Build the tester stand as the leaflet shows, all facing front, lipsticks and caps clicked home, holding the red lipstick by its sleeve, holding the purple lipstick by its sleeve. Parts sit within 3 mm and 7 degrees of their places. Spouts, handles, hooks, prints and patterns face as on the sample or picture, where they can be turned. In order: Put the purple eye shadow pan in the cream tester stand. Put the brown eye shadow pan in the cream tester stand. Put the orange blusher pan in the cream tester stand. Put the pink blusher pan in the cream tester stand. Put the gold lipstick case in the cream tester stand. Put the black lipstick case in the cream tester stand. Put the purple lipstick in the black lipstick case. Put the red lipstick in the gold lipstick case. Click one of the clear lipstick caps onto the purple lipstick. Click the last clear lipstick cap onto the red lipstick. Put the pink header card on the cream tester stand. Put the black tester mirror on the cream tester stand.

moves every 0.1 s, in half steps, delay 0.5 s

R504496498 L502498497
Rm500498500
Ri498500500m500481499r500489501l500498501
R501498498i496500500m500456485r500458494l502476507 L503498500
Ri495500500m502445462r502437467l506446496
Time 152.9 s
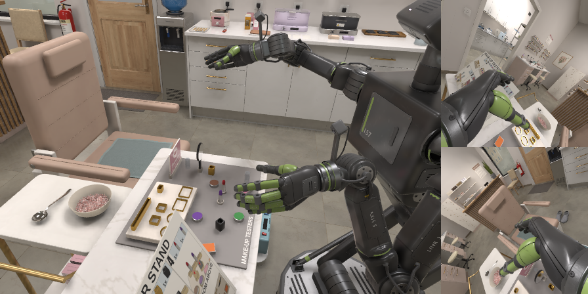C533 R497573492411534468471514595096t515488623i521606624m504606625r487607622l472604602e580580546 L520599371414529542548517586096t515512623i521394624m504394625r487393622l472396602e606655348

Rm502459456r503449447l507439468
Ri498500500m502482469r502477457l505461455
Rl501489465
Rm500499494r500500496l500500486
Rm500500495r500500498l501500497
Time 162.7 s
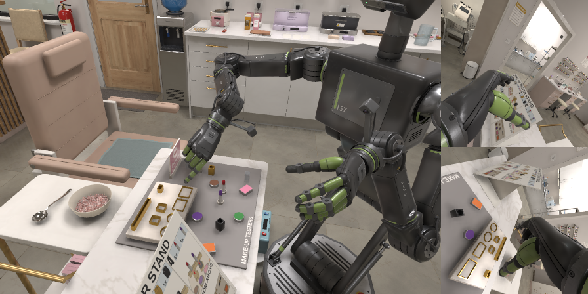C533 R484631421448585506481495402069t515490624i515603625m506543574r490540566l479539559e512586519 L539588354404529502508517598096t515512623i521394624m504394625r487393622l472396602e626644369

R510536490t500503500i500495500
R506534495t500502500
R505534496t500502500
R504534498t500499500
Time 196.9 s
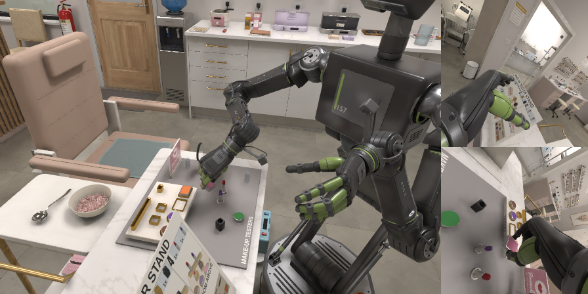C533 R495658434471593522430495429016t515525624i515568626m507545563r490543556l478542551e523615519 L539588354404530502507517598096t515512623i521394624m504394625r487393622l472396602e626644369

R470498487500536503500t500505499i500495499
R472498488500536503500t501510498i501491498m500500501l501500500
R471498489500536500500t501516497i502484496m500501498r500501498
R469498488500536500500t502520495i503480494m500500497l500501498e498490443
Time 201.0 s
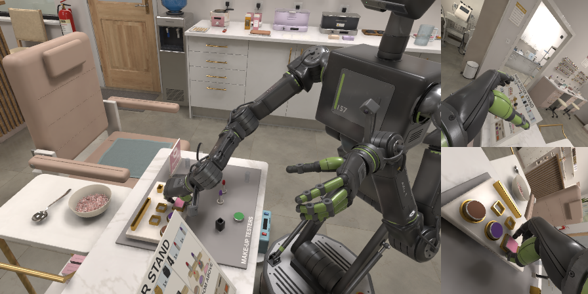C533 R472670424504593536402496521022t514522625i515572626m507545564r490543556l478542551e525620473 L539588354404529502508517598096t515512623i521394624m504394625r487393622l472396602e626644369

Rm500499504l500500503
Rm500500502r500500502
Rm500500501
Rm500500501l501500501
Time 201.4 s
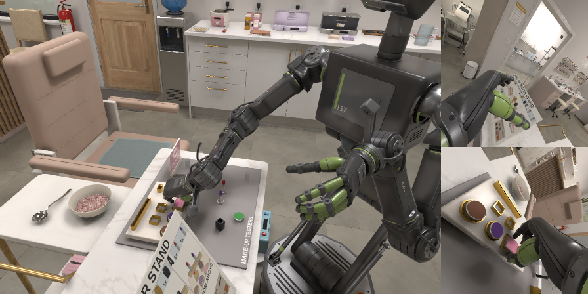C533 R472670424504593536402496521023t514521624i515573625m507545569r490540561l478540554e525620473 L539588354404529502508517598096t515512623i521394624m504394625r487393622l472396602e626644369

R502490501
R502478501
R505472506500496500500t501504500i501497500
R511474515502488501500t501510498i501491498m500500498r500500498l500500499
R516482526502480501500t501505499i501496499m500500499r500499500l500500501
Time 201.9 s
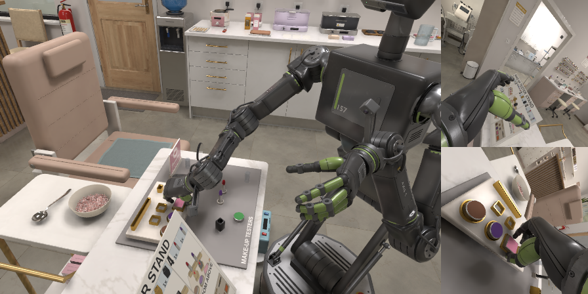C533 R472670424504593536402496521023t514520624i515573625m506544574r490540565l478539559e525620473 L539588354404529502508517598096t515512623i521394624m504394625r487393622l472396602e626644369

R519490535502472501500t500498500i500502500m500500501r500500501l500500501e489506568
R523496540503466502500m500500501l500500501e490506578
R526496543504464501500i499503501
R529496542503464500500
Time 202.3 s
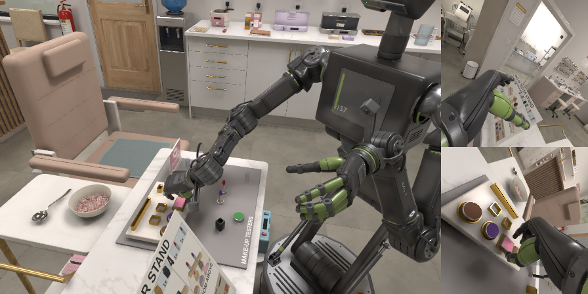C533 R473666425503593536402496519020t515522624i515572625m506544574r490540566l479539559e525619475 L539588354404529502508517598096t515512623i521394624m504394625r487393622l472396602e626644369

R527496541502466501500
R526496540502466501500
R525496542503464500500
R526496543503464500500
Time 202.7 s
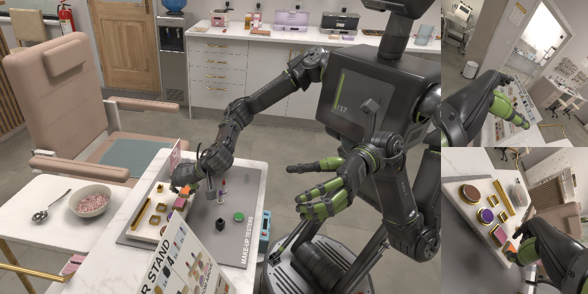C533 R476664432493593537400494497019t515523624i516571625m506543574r490540566l479539560e523621489 L539588354404529502508517598096t515512623i521394624m504394625r487393622l472396602e626644369

R526496543503466502500
R526496543503466502500
R526496543503464500500
R525496542503464500500
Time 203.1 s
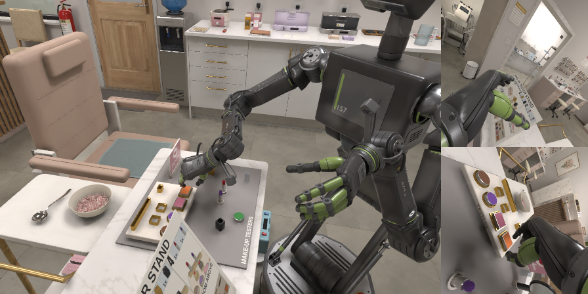C533 R481663441483592536405493471020t515523624i515572625m506543574r490540566l479539560e523620506 L539588354404529502508517598096t515512623i521394624m504394625r487393622l472396602e626644369

R525496542502466501500
R526496543502466501500
R526494543502464501500
R527494541502464501500
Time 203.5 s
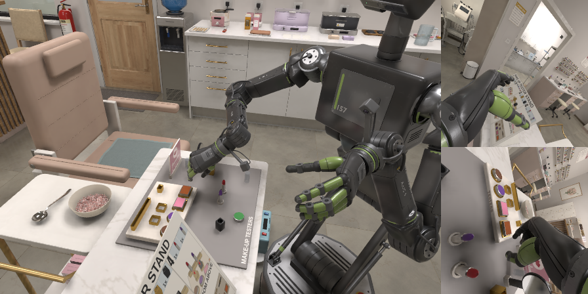C533 R486663450472591532416493446020t515523624i515572625m506543574r490540566l479539560e525616523 L539588354404529502508517598096t515512623i521394624m504394625r487393622l472396602e626644369

R526496543503466500500
R525496542503466500500
R525496542502464501500
R523496538502466501500
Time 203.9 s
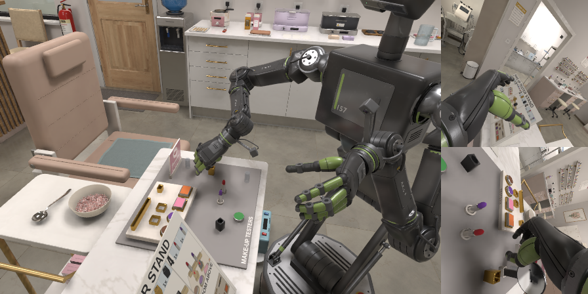C533 R491662459464590525433493426020t515523624i515572625m506543574r490540566l479539560e529606539 L539588354404529502508517598096t515512623i521394624m504394625r487393622l472396602e626644369

R520496531502470501500
R514504522502480501500
R508518513
R505522506500498500500
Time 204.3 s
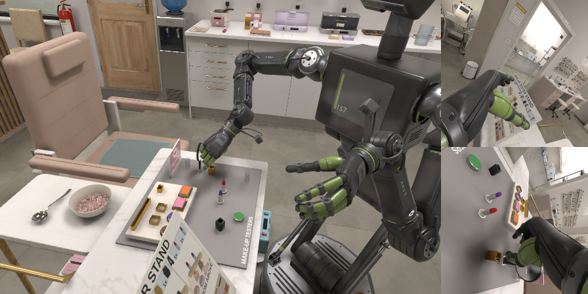C533 R495662468458589516455495411020t515523624i515572625m506543574r490540566l479539560e535593552 L539588354404529502508517598096t515512623i521394624m504394625r487393622l472396602e626644369

hold
hold
hold
hold
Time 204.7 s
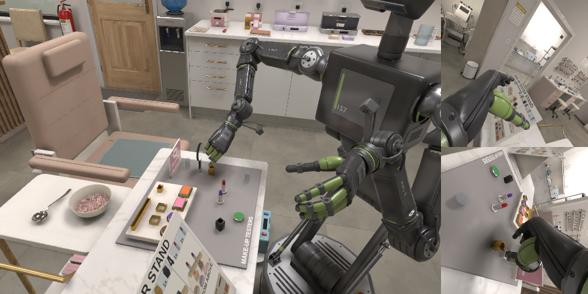C533 R499662474454588509472495404020t515523624i515572625m506543574r490540566l479539560e539582558 L539588354404529502508517598096t515512623i521394624m504394625r487393622l472396602e626644369

hold
R502496497
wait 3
R498512499499500502500
R497528500
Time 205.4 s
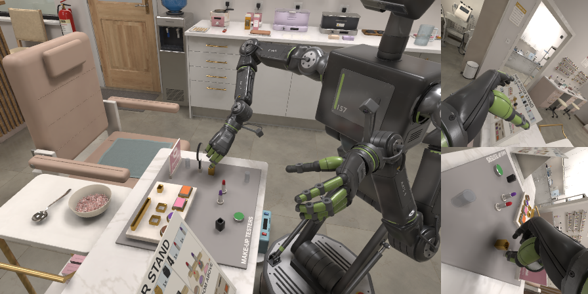C533 R499665474454589509473495404020t515523624i515572625m506543574r490540566l479539560e539583558 L539588354404529502508517598096t515512623i521394624m504394625r487393622l472396602e626644369

R499532502499500502500
R500524500
R503512500
hold
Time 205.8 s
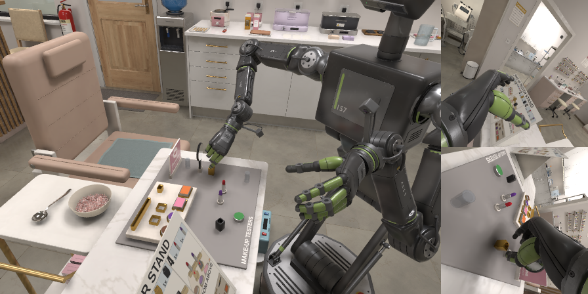C533 R499665474454588509473495404020t515523624i515572625m506543574r490540566l479539560e539583558 L539588354404529502508517598096t515512623i521394624m504394625r487393622l472396602e626644369

R503498500
Rt500505500i500496500
hold
Rt500505500i500495500
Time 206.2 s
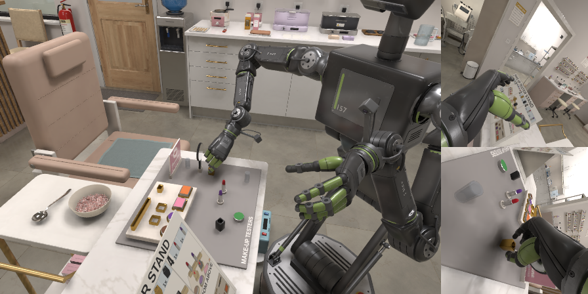C533 R498671474453588508473494404020t515523624i515572625m506543574r490540566l479539560e538587557 L539588354404530502508517598096t515512623i521394624m504394625r487393622l472396602e626644369

Rt500504500i500495500
Rt500503500i500495500
Rt501510497i502490497m500500499r500500499l500500499
Rt500501500i500498500m500500501
Rt500508498i501491498m500500499
